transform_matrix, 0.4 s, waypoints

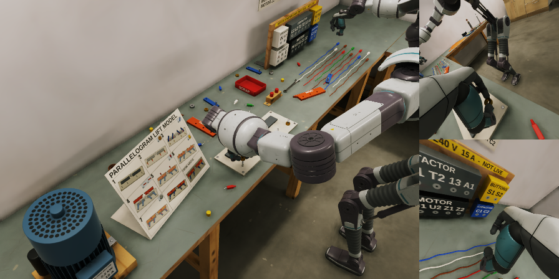R 659 -746 151, 0 1 -100, 77 -64 0, 23, tips 25 28 133, 25 89 135, 8 54 93. L 516 492 76, -1 1 -100, 51 86 1, 7, tips 24 -38 134, 27 -75 135, 9 -56 79. Base. Camera -5 1363 1085, 47 -58 -67, -78 -63 0
right matrix: 0.637 0.771 0.003 0.659 0.771 -0.637 0.010 -0.746 0.009 -0.004 -1.000 0.151; gripper: 0.023; thumb: 0.025 0.028 0.133; index: 0.025 0.089 0.135; middle: 0.008 0.054 0.093
left matrix: -0.861 0.509 -0.005 0.516 0.509 0.861 0.009 0.492 0.009 0.005 -1.000 0.076; gripper: 0.007; thumb: 0.024 -0.038 0.134; index: 0.027 -0.075 0.135; middle: 0.009 -0.056 0.079
base: 0.000 0.000 0.000

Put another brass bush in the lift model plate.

right matrix: 0.637 0.771 0.004 0.658 0.771 -0.637 0.010 -0.745 0.011 -0.003 -1.000 0.152
left matrix: -0.860 0.509 0.002 0.517 0.509 0.860 0.002 0.485 -0.001 0.002 -1.000 0.059; gripper: 0.000; thumb: 0.025 -0.044 0.132; index: 0.028 -0.069 0.132; middle: 0.009 -0.055 0.079
